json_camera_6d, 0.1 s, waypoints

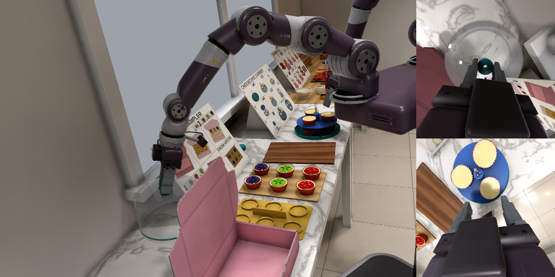R 543 -164 1490, -4 78 62, 77 -37 52, 69. L -117 129 936, -17 93 32, -24 -35 91, 35. Base. Camera 686, -17 -90 -39
{"right": {"position": [0.543, -0.164, 1.490], "rotation": [-0.637, -0.504, 0.584, 0.770, -0.371, 0.519], "gripper": 0.069}, "left": {"position": [-0.117, 0.129, 0.936], "rotation": [-0.956, -0.076, -0.284, -0.241, -0.350, 0.905], "gripper": 0.035}, "base": [0.000, 0.000, 0.000]}

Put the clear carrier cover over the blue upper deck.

{"right": {"position": [0.543, -0.164, 1.489], "rotation": [-0.637, -0.504, 0.583, 0.770, -0.371, 0.520], "gripper": 0.069}, "left": {"position": [-0.128, 0.079, 0.914], "rotation": [-0.958, -0.073, -0.279, -0.238, -0.346, 0.908], "gripper": 0.021}, "base": [0.000, 0.001, -0.001]}
